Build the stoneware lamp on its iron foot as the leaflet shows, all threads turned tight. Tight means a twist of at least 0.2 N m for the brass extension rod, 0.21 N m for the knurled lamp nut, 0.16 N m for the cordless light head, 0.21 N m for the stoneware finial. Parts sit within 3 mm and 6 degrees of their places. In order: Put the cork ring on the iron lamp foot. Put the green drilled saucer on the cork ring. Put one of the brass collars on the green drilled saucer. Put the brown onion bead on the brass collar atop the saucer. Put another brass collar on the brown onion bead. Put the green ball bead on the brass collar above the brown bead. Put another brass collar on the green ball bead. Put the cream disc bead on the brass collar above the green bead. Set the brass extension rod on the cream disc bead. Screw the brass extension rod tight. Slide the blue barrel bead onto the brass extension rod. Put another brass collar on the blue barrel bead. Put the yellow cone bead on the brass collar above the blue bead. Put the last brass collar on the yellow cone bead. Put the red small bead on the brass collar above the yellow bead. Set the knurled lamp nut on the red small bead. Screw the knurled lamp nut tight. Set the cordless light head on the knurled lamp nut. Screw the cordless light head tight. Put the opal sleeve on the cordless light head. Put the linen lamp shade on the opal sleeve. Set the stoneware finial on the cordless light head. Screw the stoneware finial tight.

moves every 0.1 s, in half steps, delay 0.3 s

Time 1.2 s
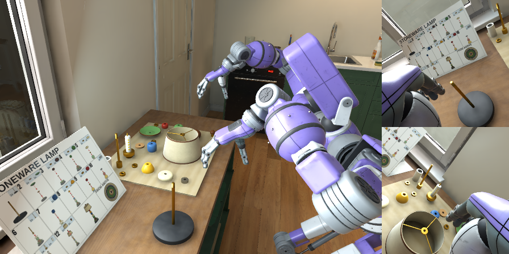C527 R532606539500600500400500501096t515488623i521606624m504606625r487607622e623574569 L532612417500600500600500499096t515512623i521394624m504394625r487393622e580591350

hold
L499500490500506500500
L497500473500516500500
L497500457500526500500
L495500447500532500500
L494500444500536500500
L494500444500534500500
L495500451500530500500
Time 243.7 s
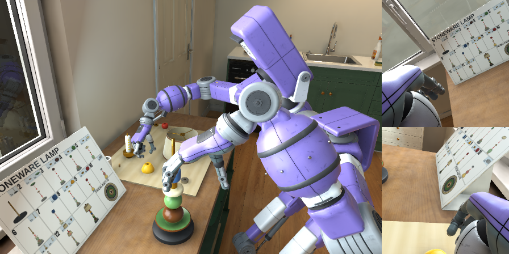C527 R461663502526594478436500423019t517523607i517570608m506543574r490540566e527604563 L509593366500600500600500491096t515512623i521394624m504394625r487393622e578597335

R500500500
hold
Rt500500501i500502502
Rt500495508i498508510
Rt502482516i498521516
Rt499472515i499527513
Rt500472507i500521505
Rt499484501i501511500
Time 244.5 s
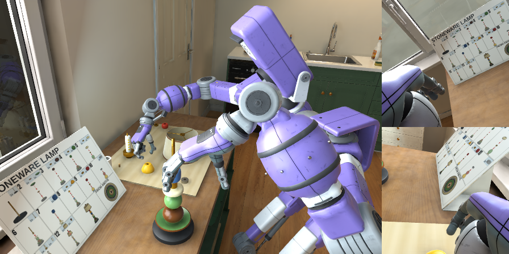C527 R461663502526594478436500423025t517520612i515576616m506543574r490540566e527604563 L509593366500600500600500491096t515512623i521394624m504394625r487393622e578597335

Rt498493499i500506499
Rt498497499
hold
hold
hold
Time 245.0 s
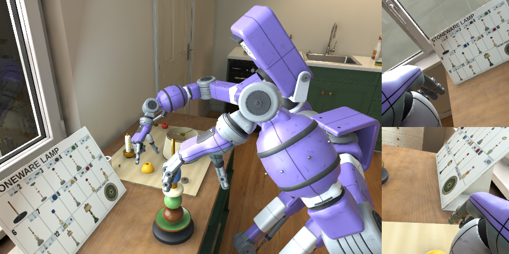C527 R461663502526594478436500423070t516489623i515604624m506543574r490540566e527604564 L509593366500600500600500491096t515512623i521394624m504394625r487393622e578597335

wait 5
R500504500t500507502i500492502
R500510500t500513502i500486502
R500512500t500516501i500485501
R498512499499502502500i500494500
R498512499t499502499i500496500
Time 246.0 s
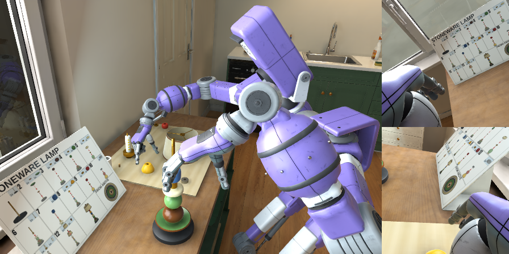C527 R461664502526594478436500423066t515491624i515601625m506543574r490540566e527604563 L509593366500600500600500491096t515512623i521394624m504394625r487393622e578597335

R500512500500500500500t499501500i500497500
R500512500t500501500i500498500
R500514500
R500514500
R500514500e497498498
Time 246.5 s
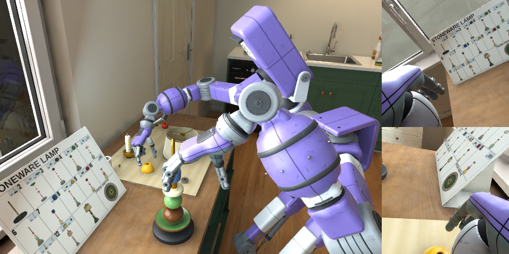C527 R461667502526594478436500424047t515504624i515588625m506543574r490540566e527605563 L509593366500600500600500491096t515512623i521394624m504394625r487393622e578597335

R500516500
R500516500
R500516500
R500516500
R500518500
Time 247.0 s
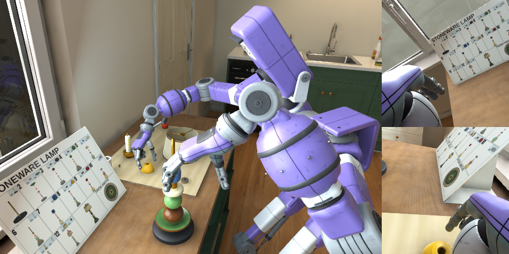C527 R461671502526594478436500424046t515505624i515588625m506543574r490540566e526606562 L509593366500600500600500491096t515512623i521394624m504394625r487393622e578597335

R500518500
R500518500
R500516500
R500510500
hold
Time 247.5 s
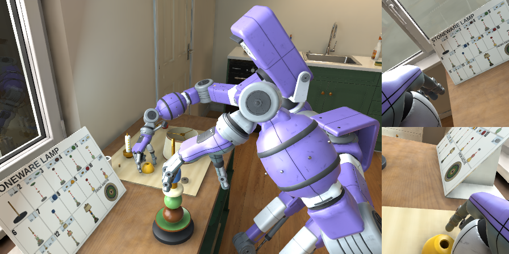C527 R461676502526594478436500424046t515505624i515588625m506543574r490540566e525608562 L509593366500600500600500491096t515512623i521394624m504394625r487393622e578597335

hold
Rt499505500i500495500
hold
Ri500495500
R500502500t500505500i500495500
Ri500495500
Rt500505500i500495500
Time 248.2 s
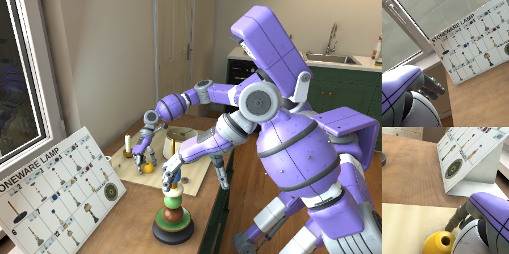C527 R461678502526594478436500424043t515505624i515584625m506543574r490540566e525608561 L509593366500600500600500491096t515512623i521394624m504394625r487393622e578597335

Rt499505500i500495500
Rt499505500i500499500
Rt499505500
Rt499505500i500501500
Rt499505500
Rt499505500
Rt499505500
hold
Rt499505500
hold
Rt499501500i500499500
Rt500506500i501495500m500500499r500500499
Rt500510499i501490499m500500497r500500497
Rt500513499i501488499
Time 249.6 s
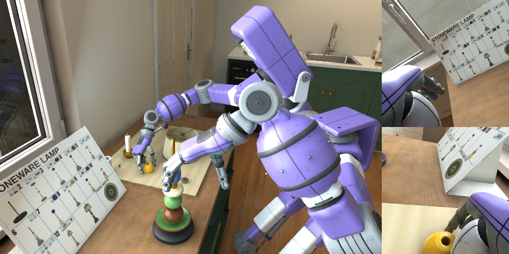C527 R461678502526594478436500424036t515511624i515580625m506543574r490540566e525608561 L509593366500600500600500491096t515512623i521394624m504394625r487393622e578597335

Rm500500497r500500497
Rt500514499i501489499m500500497r500500497
Ri501489498m500500497
Rm500500497r500500497
Rm500500497
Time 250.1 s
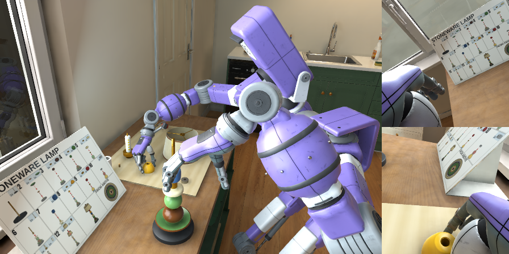C527 R461678502526594478436500424034t516511624i515577625m506543570r490541562e525608561 L509593366500600500600500491096t515512623i521394624m504394625r487393622e578597335

R501486498m500500497r500501497
R502454497
R505426482m500501498r500501498
R512416458500498500500
R517418441
R520420431500498500500m500501498r500501499
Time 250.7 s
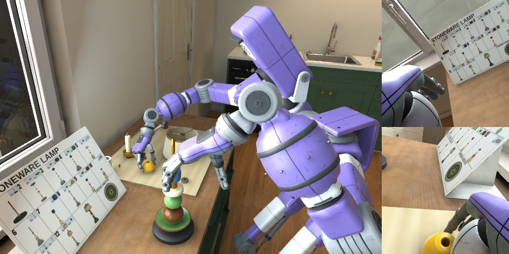C527 R461673501526594478436500424033t515512625i516577625m506543565r490541557e526607562 L509593366500600500600500491096t515512623i521394624m504394625r487393622e578597335

R522424428498496499500e486480492
R523424426e480482487
R520424427500498500500
R520424427500496500500
R522426428
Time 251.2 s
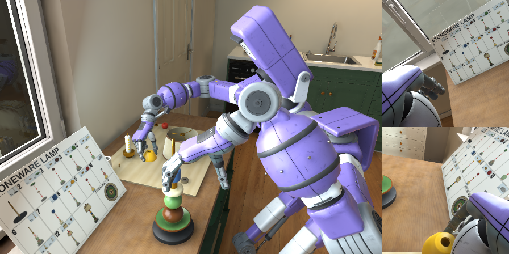C527 R466651486526594479437500422034t515512625i516577625m506545563r490543556e525601562 L509593366500600500600500491096t515512623i521394624m504394625r487393622e578597335

R523424426498498499500
R522426428498498499500
R522424428500496500500
R523422426t502513499e458472449
R521424425500498500500e459466445
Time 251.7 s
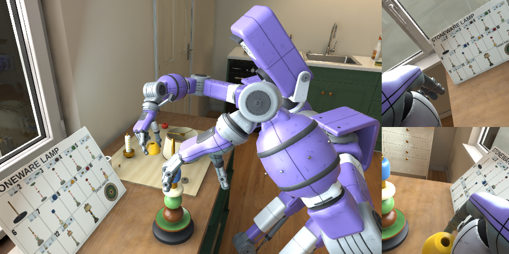C527 R472631465527594479439500421034t515512625i516577625m506545562r490543556e516598555 L509593366500600500600500491096t515512623i521394624m504394625r487393622e578597335

R522426428500498500500e463462443
R522424428497496501500
R522424428
R522426428500498500500
R518432435
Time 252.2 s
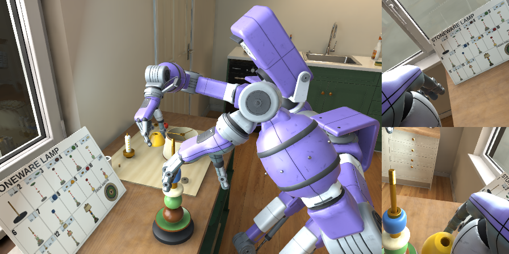C527 R478610445527594480441500419034t516512625i516577625m506545562r490543556e505590540 L509593366500600500600500491096t515512623i521394624m504394625r487393622e578597335

R515448449500498500500
R511464467
R505484487
hold
hold
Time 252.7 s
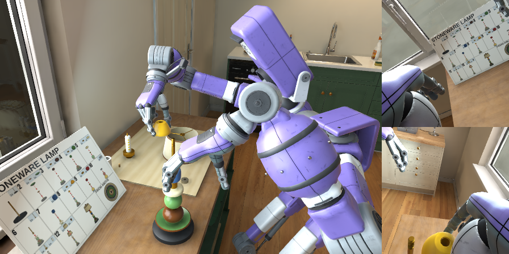C527 R484591427528594480443500418034t516512625i516577625m506545562r490543556e499580523 L509593366500600500600500491096t515512623i521394624m504394625r487393622e578597335

hold
hold
hold
R499502502
hold
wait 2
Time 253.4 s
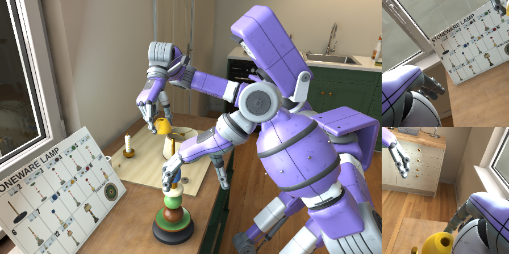C527 R485589426528594480443500418034t516512625i516577625m506545562r490543556e498579521 L509593366500600500600500491096t515512623i521394624m504394625r487393622e578597335

R521500487e501486494
R539500476
R540504474503500499500
R532510479
R517512489
R506518497
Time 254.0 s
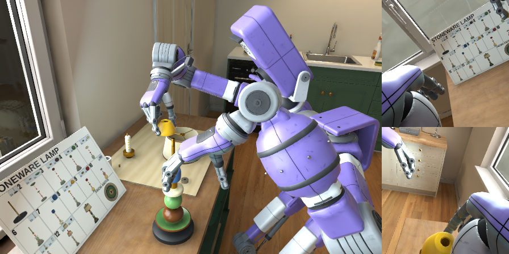C527 R489590423528594480443500418034t516512625i515577625m506545562r490543556e498577520 L509593366500600500600500491096t515512623i521394624m504394625r487393622e578597335

R500524500498500499500
R497530501
R497550501495500493500
R499570502492500489500
R496576503495500493500
